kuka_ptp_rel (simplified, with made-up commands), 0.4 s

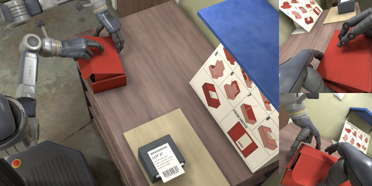R joints -84 33 18 70 -70 -82 84, 406 192 857, 45 5 -89, 86 -29 42, 96, tips 15 -14 122, 23 103 125, 7 103 126, -10 40 66, -21 39 60. L joints 51 50 -61 65 82 -85 -51, 499 237 816, -26 -17 -95, -53 85 0, 96, tips 15 12 123, 22 -109 123, 7 -106 125, -10 -40 66, -21 -39 59. Torso joints 559. Base. Camera 210 -648 1878, 24 48 -84, 90 -45 0

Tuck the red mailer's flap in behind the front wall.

R: PTP_REL {A1 3.85, A2 3.18, A3 1.78, A4 1.00, A5 3.96, A6 1.57, A7 -6.34}
R: GRIP(64.2)
R: SET_thumb({thumb_x 0.0, thumb_y 20.1, thumb_z 1.5})
R: SET_index({index_x 0.0, index_y -9.4, index_z 2.5})
R: SET_middle({middle_x -0.1, middle_y -9.4, middle_z 0.9})
R: SET_ring({ring_x 0.0, ring_y 0.1, ring_z -4.3})
R: SET_little({little_x 0.9, little_y 0.0, little_z -4.1})
L: PTP_REL {A1 -0.09, A2 0.04, A3 0.02, A4 -0.11, A5 0.02, A6 0.02, A7 -0.01}
L: SET_index({index_x 0.6, index_y 2.1, index_z 0.6})
